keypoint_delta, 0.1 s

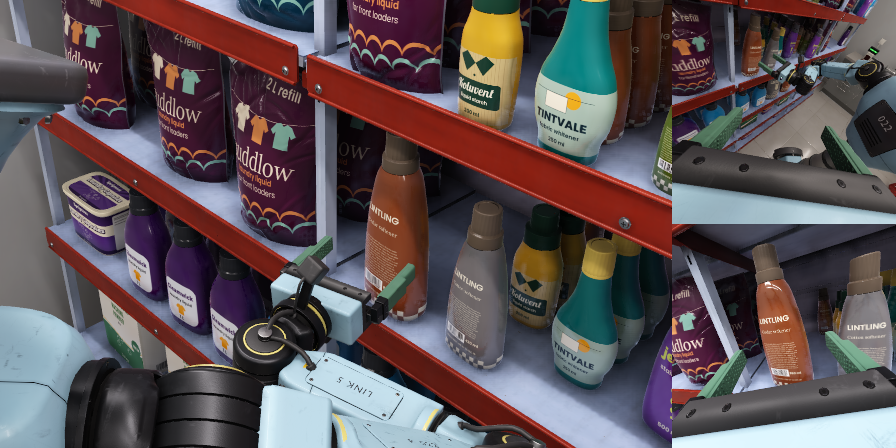R 36 624 906, 55 -6 83, 83 -2 -55, 110. L -411 462 920, 86 46 -22, -19 -11 -97, 110. Camera 751, 0 53 85, 100 0 0

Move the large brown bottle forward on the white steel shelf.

R491503487501496499500496497 L500500500
